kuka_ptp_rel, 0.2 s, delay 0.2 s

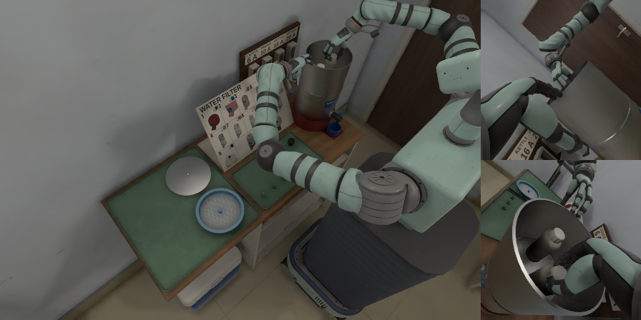R joints 76 74 -65 88 138 -73 -19, 524 -259 1114, -1 0 -100, 42 91 -1, 22, tips 14 21 104, 18 55 105, 4 58 105. L joints 69 26 -45 71 131 -58 -38, 533 -85 1128, 3 -59 -81, -4 81 -59, 81, tips 13 10 103, 18 -83 106, 3 -89 105. Torso joints 322. Base. Camera 31 680 1870, 41 -37 -83, -67 -75 0

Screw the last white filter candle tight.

R: PTP_REL {A1 4.53, A2 1.34, A3 -5.59, A4 7.15, A5 -18.69, A6 0.67, A7 34.01}
R: GRIP(7.2)
R: SET_thumb({thumb_x 0.3, thumb_y -1.1, thumb_z 0.7})
L: GRIP(68.8)
